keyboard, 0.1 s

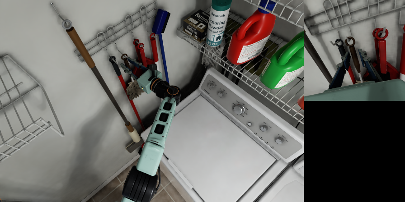R -199 685 597, -70 5 71, 71 -1 70, 34. Camera 1177, -11 86 49, 99 13 0

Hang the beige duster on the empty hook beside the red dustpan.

> d4 f1 s3
